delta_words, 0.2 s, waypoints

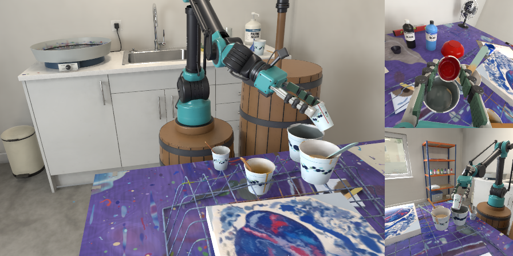R 305 305 770, 68 39 -62, -67 0 -74, 44. Camera 651, -1 42 91, 100 4 0

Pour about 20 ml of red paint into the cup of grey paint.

R up 1 tipaway 0 close 2
